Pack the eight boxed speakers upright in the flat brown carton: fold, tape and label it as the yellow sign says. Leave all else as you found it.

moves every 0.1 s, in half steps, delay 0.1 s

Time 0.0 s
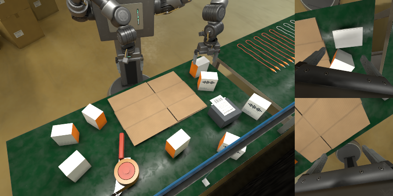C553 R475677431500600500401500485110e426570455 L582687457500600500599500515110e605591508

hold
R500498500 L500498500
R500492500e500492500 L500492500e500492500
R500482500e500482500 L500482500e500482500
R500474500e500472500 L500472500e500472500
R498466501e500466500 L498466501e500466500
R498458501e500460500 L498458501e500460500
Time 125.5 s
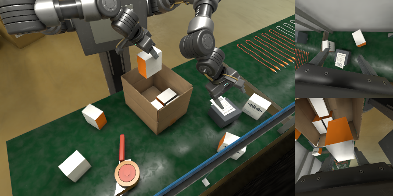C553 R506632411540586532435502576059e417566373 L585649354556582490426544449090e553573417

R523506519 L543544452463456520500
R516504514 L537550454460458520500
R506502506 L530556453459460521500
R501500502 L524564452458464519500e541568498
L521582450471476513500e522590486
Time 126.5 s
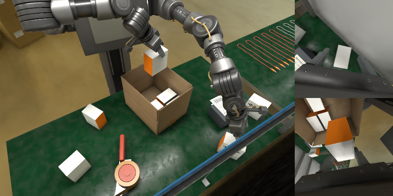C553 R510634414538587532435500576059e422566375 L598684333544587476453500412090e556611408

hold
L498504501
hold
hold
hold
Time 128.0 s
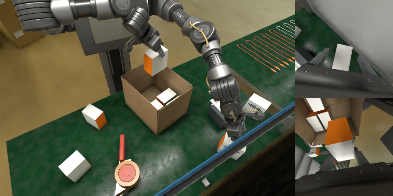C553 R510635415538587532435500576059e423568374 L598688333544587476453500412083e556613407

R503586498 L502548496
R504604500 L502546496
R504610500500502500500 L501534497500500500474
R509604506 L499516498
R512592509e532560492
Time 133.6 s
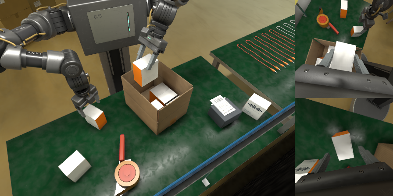C553 R428689376500600500555500584090e377589360 L493634394462586468436500577059e578568440

R500522500 L500538500
R500540500 L500574500
R500548500 L499600498500502500500e505560462
R500544500 L498616497e503572456
R500534500500500500474 L497618495e499580453
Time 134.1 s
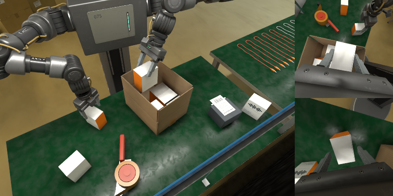C553 R428696376500600500555500584082e379596357 L493650394461586468437500577059e578580432

R500518500 L494608494e498588454
L495598491e498584463
L499590491e500580474
L504590491e504574483
L508582490e510574494
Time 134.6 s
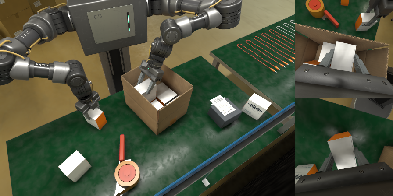C553 R428700376500600500554500584059e380598357 L492676392461586468437500578059e578601424

L512570485e513566502
L522542475e516538511
R500500500 L530516465e517512516
R500494500 L535500457e518504517
R500482500 L535496457e518500517
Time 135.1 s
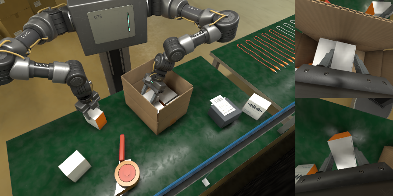C553 R428700376500600500554500584059e379598357 L497688386461586468437500578059e581610426

R504454500498496501500 L531498462e513498513
R510426501497490502500 L525498473
R523398500493476504500e526408524 L509500492
R534384498491462508500 L495506510
R546380498489454509500 L488520515
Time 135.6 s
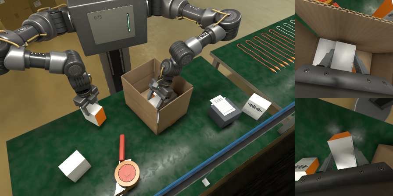C553 R431684375499600497545503589059e383581361 L502688379461586468437500578059e583610428

R549384500488454507500 L493530511
R552384508487452506500 L496532505
R553386517489450505500e536406558 L498528501500500500508
R557394531492446503500 L498528501
R561406538495444503500
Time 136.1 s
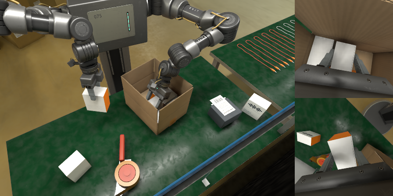C553 R443654378497599485504515599059e393558374 L501692381461586466437502578066e582614427

R576418540501448502500
R589426541507454500500 L504524495507500503500
R591438537516464499500
R579452529520474502500e543484523 L502520496
R552472515520484502500e529494513 L502508496
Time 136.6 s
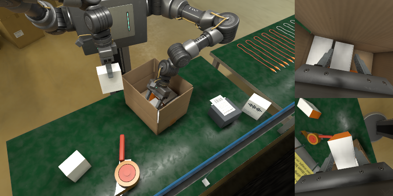C553 R462635389501599490466510593059e404549383 L501692381462585464437504577066e583614427

R526488505517492501500e513500502 L502490496
L502458496
R499498498504500500500 L499426498504500502460
L494416509505500504460
R499498503500500500500 L490424518510500508460
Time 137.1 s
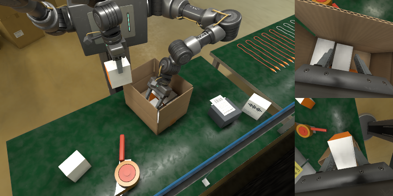C553 R468633390501600500460500592059e405549383 L501683381461586467437501577056e583605428

R501500502 L485448526521500515460
L481470533528500523466e512490516
L474486542534500528500
L471492548535500530500
L469492552538502531500
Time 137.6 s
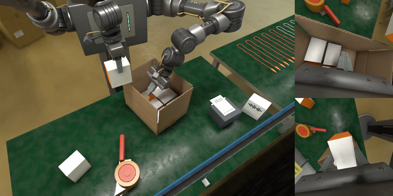C553 R468633390500600500460500592059e405549383 L496673389447583485439474575000e586604432

L471492551538502531500
L469490549538500531500
L471490548538500531500
L469490549535500530500
L469490549531500528500
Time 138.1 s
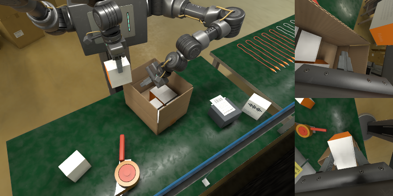C553 R468633390501600500460500592059e405549383 L489671401427567510451437560000e589614435

L464494553524500520500e505532509
L460496553515500512500
L455500556
L451504558
L451510558
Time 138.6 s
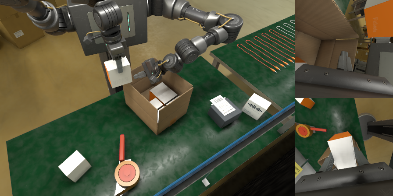C553 R468633391501600500460500592059e405549383 L480670414419556519459424550000e589620435

L455514556
L459512551
L465506543
L481494523
L498480501
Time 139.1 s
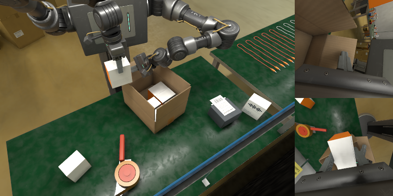C553 R468633390500600500460500592059e405549383 L470672426419556518459424550000e586625432

L516460481
L527444467e515448509
L532436461e516444518
L531436459e515448517
L525452468e508464514
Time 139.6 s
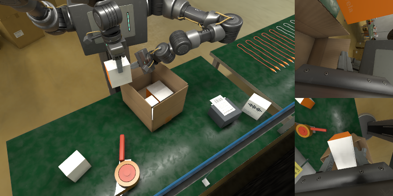C553 R468633391501600500460500592059e405549383 L475661420419556519459424550000e589614435

L517466478
L508478490
L504476495
L517462489
L538450474499496498500
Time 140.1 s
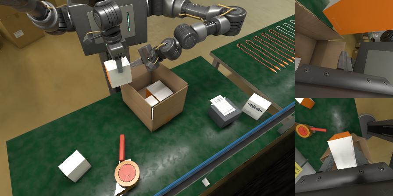C553 R468633391501600500460500592059e405549383 L479652416419556519459424550000e591609437

L570456450497482488500
L593478430495468477500
L610490420494460471500e524446554
L614498418494458471500
L617500418493458469500
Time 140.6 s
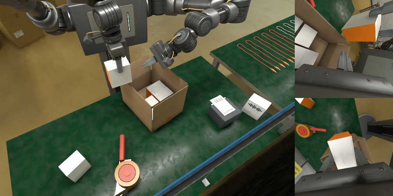C553 R468633391501600500460500592059e405549383 L499645401426568500438433541000e596597449

L618504420493458469540
L620504424493456469540
L625504425492454468540
L626504429492454465540e494464509
L628504433491452463540
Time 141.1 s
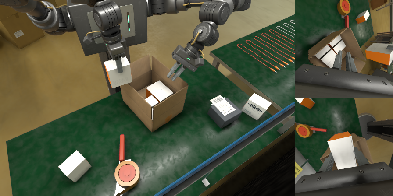C553 R468633391501600500460500592059e405549383 L529645382451582472413454517028e597590454

L629506434492454465540
L630508436493456466540
L627510435495462470526
L620510440496468474500
L579506460497480483500
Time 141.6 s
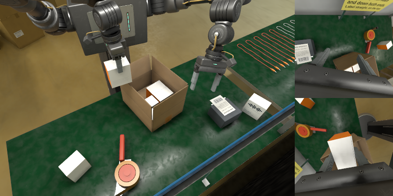C553 R468633391501600500460500592059e405549383 L560647366488589456404479484090e594586451

L534504483
hold
hold
hold
hold
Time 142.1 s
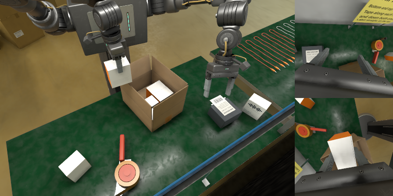C553 R468633391501600500460500592059e405549383 L567647362495589454404484479090e594586450

hold
R499500498 L499502498
hold
hold
hold
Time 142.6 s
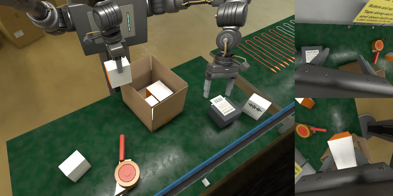C553 R468633390501600500460500592059e405549383 L567648362495589454404484479090e593587450

L546504476499490494500e492492491
L594506451499480487500e484494474
L623508436497476483500e477500460
L622512434498478485500
L616510440498478485500
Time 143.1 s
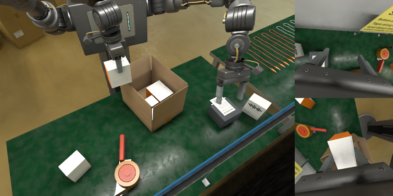C553 R468633390501600500460500592059e405549383 L585649352507588453406491468090e590587444

L604506447498478485500
L574504464499480487500
L543502478501484490500
L518500491
hold
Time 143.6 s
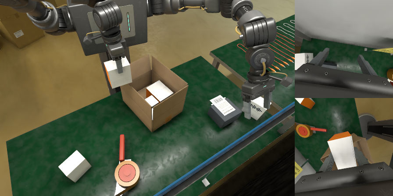C553 R468633390501600500460500592059e405549383 L604650342523587456412499453090e583588434

L501500502499500498500
hold
hold
L499498498
hold
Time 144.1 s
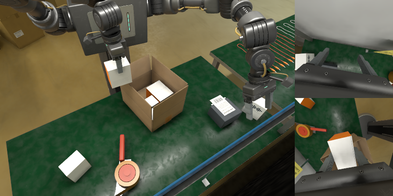C553 R468633390501600500460500592059e405549383 L604650343524587456412500453090e583588434

hold
B500500505
B500500518
R501498502 L502500503 B500500537
B500500553
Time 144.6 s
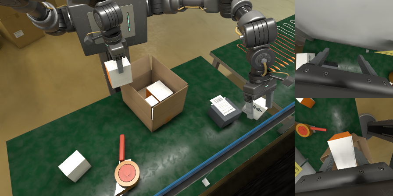C553 R470633391501600500458500591059e410549381 L608650347525587457413500450090e586588441

L507500507 B501500563
R505498504 B501500566
B500500560
B500500548
B500500530
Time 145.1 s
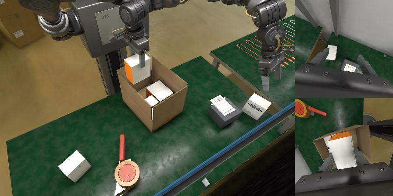C553 R492633399500600500439500579059e434549376 L636651386534587463426500433090e593588472

L495498496
R495500496 L496500493
hold
hold
hold
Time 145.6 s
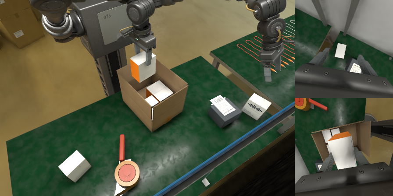C553 R494633400501600500436500577059e436549376 L638650392535587464428500430090e593588474

hold
hold
hold
R499502498499504498500 L499494498
R499506498496508498500 L500492500
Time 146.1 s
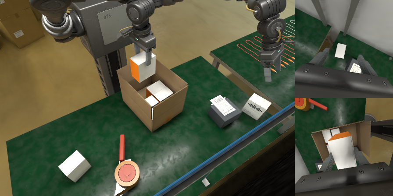C553 R494633400501600500437500577059e436549376 L638650392535587464428500430090e593588474

R496512500499504498500 L505512497
R492516503501498502500 L509542492
R493512500504496502500 L515578486
L519600481500502500500
L520614483
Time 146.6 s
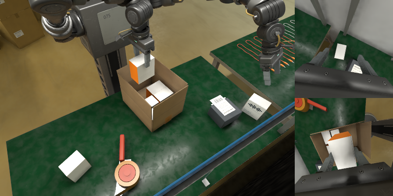C553 R493636400501600500437500578059e436551374 L640660390535587464428500430090e593596471

L518614484
R499498503 L511598488
L507580493
L502552496
L499530498
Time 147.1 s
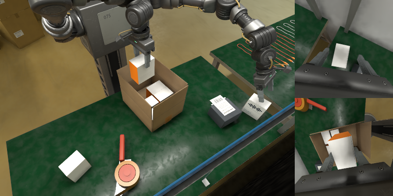C553 R493636400501600501437500578059e436551374 L644684387534587464428500431090e593610465

hold
L498502501
hold
hold
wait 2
L500498500
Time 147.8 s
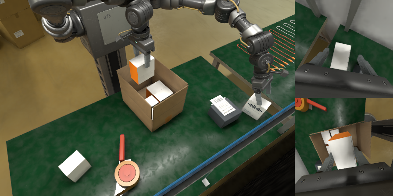C553 R493636400500600501437500578059e436551374 L644687387535587464428500431090e593611465

hold
L500498500
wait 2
R498512501 L501510502500500500492
R498530501 L503524501
R498560501500502500500 L506540501
R498584501500504500500 L509548499
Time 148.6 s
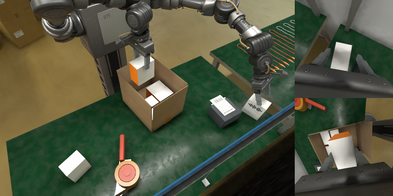C553 R492642400501600500438500578059e438554372 L644690387535587464428500431082e593614465

R497604502500504500500 L509546499
R495608503500504500500e544564475 L507534500500500500475
R490602499e536562475 L503518501
R487592494e527560476
R491582489e522556479
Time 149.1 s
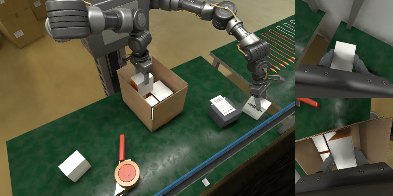C553 R491667400501600500440500580059e447570365 L646698386535586463428500431059e592619463

R498580489e524560483
R505576492e527560486 L499502503500500500497
R508588490
R513584483501500502507 L502502496
R514566477502500503506
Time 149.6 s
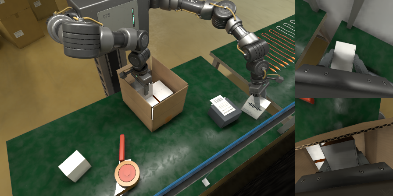C553 R492684398501600500440501580059e453583361 L645698387535586463428500431059e592619463

R517546471501500502500 L501494494
R516524473 L501484497
R507522489 L497460499
R493522504 L489440502500502500500
R501502497 L503510498500500500500
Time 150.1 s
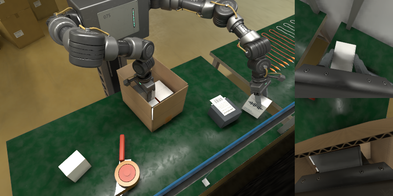C553 R494688394500600500440500580059e454587361 L645691387535586463427500431059e593614465

hold
hold
hold
hold
R498492501 L497492502
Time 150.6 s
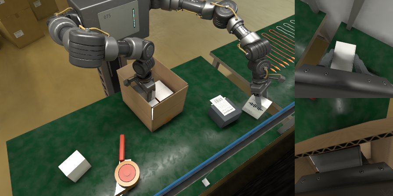C553 R495688394501600499440501580059e454587361 L646696387535586463428500431059e592617464

R502480496 L497482499
R514478484 L486458500501508497500
R525484475 L468432501503518493500
R530494469 L439414505504528488500
R529500468 L417412507504534488500
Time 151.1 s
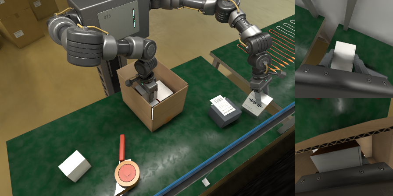C553 R499685390500600500440500580059e453585361 L640684387534586461421504439059e595608470

R519510477 L402414509503538486500
R508516490499500498515 L400418513500538486500
R502512499 L396422518499536484500e509444556
L394426526498534485500e506448555
R498500501 L392426527494532487500e503450554
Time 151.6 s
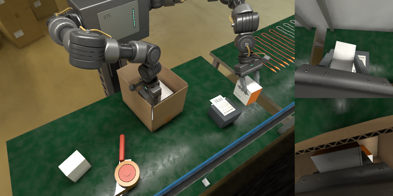C553 R501687387501600500440500580074e454587360 L615664391532581451407516466059e598594484

L393428529492528491500
L393428521490524495500
R500496500 L394430519488520496500
R500484500 L401434514486518500500
R499466498 L412442510484516501500
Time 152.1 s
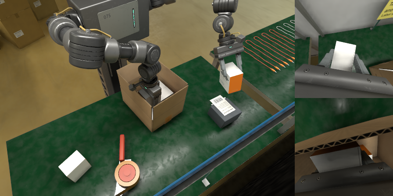C553 R501686387501600500440501580074e454586361 L589647397526574438403520483059e598584494

R497446499 L440460506484512505500
R497434499 L468480501487508506500
R497438499 L490494499
R499452498499500503482 L499498498497502502500
R499474498
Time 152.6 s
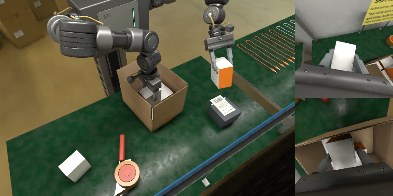C553 R501673386501600500440501580074e450577362 L581641397520569430402516488059e599585498

hold
L498500501
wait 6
R498498501
R498488501
R496474505e490478506
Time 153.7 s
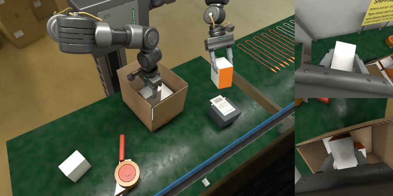C553 R501671386500600500440500580059e449576363 L581641397520569430402515488059e599585498

R489464516e487468510
R480462532
R472466546
R468472551
R465474554
